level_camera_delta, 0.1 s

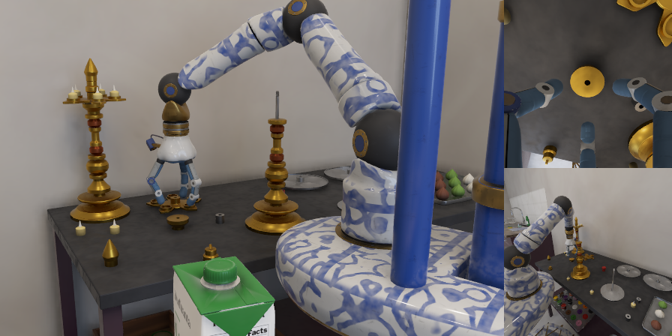R -173 363 1201, 0 100 -1, 94 0 35, 64, tips 0 -40 147, 35 20 147, -34 20 146. Base. Camera 443, 0 24 97, 100 0 0

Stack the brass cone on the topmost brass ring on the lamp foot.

R500511501500500500501t500501500i500500500m500500500 B500500500
